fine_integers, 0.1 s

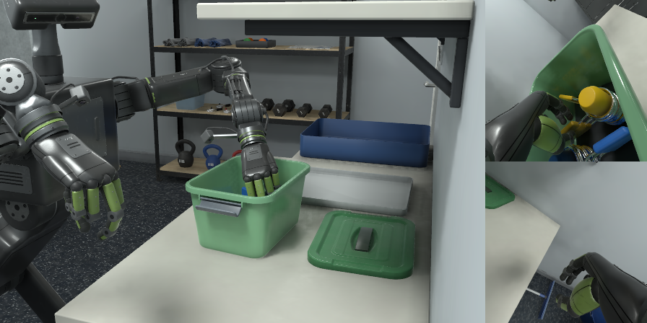R 394 -372 196, 0 1 -100, 99 -10 -1, 24, tips 15 27 124, 23 66 126, 6 66 125, -10 40 66, -22 39 59. L 498 75 75, 25 3 -97, -32 95 -5, 17, tips 14 -31 124, 24 -63 125, 6 -63 125, -10 -42 60, -22 -41 54. Base. Camera 823 -935 487, -33 90 -28, 94 34 0
39415,-37222,19570,-23202,-20991,-95,2421,1478,2709,12431,2332,6624,12572,592,6637,12533,-994,4006,6627,-2168,3907,5940,49838,7461,7463,-4780,28504,-96,1732,1440,-3071,12382,2356,-6278,12522,567,-6328,12514,-965,-4155,6015,-2179,-4050,5417,0,0,0

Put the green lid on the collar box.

40058,-34466,19539,-22670,-20876,-924,2031,1478,3109,12331,2332,6424,12472,591,6544,12531,-1000,4014,6652,-2149,3913,5935,49856,7473,10361,-4780,28501,-91,1752,1476,-3047,12386,2356,-6378,12522,650,-6350,12529,-1065,-4155,6315,-2194,-4065,5688,11,-2,0
